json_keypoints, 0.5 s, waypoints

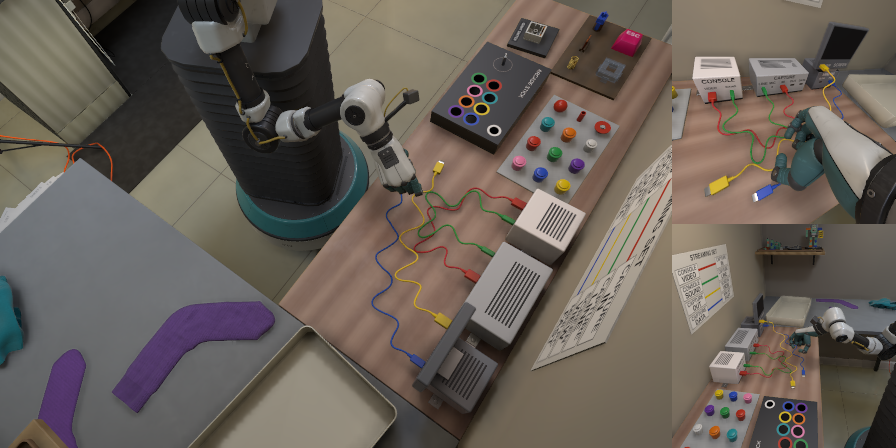R 482 -341 97, 40 16 -90, 44 -90 3, 14, tips 17 27 106, 18 67 108, 6 43 74, -10 40 66, -21 39 60. Base. Camera 496 -872 1012, -17 39 -91, 97 22 -9
{"arm": {"points": [434.6, -360.8, 205.5, 475.1, -326.1, 96.7, 489.8, -356.3, 97.7], "thumb": [17.0, 26.7, 106.4], "index": [17.7, 67.4, 108.0], "middle": [6.4, 43.3, 74.1], "ring": [-9.7, 39.9, 66.0], "little": [-21.0, 38.7, 59.6]}, "base": [0.0, 0.0, 0.000]}

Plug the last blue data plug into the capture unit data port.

{"arm": {"points": [430.3, -370.0, 190.1, 453.3, -321.4, 81.5, 478.0, -343.9, 81.8], "thumb": [17.1, 26.8, 106.4], "middle": [5.7, 43.5, 74.0], "ring": [-9.8, 39.9, 65.5], "little": [-20.7, 38.6, 59.7]}, "base": [0.1, 0.0, 0.000]}
